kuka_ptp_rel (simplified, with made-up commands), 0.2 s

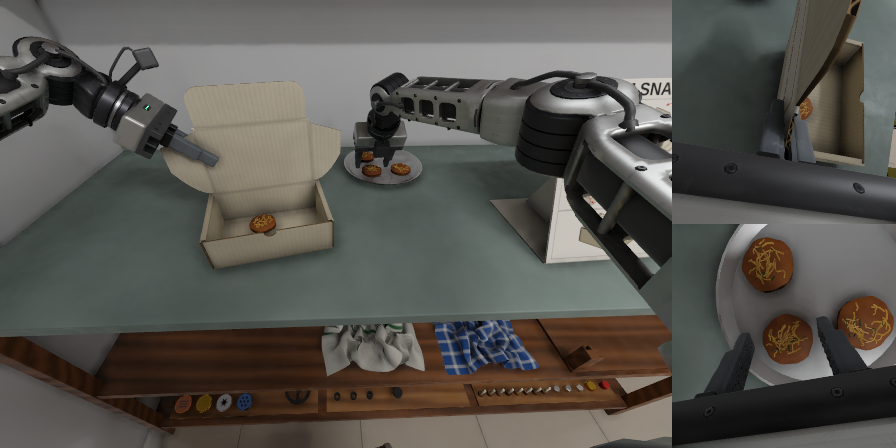R joints 95 24 -108 47 -90 60 -146, 694 -253 36, 43 -6 -90, -14 -99 0, 64. L joints 91 31 -80 56 -52 78 -66, 584 101 147, 1 -74 -67, -100 -1 0, 3. Torso joints 346. Base. Camera 122 -19 366, 72 -17 -67, -23 -97 0

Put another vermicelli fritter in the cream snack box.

R: PTP_REL {A1 -1.27, A2 -0.41, A3 -0.08, A4 -0.93, A5 -0.19, A6 -1.08, A7 -0.22}
L: PTP_REL {A1 -0.02, A2 -0.07, A3 0.00, A4 -0.15, A5 0.01, A6 0.04, A7 -0.07}
L: GRIP(0.0)
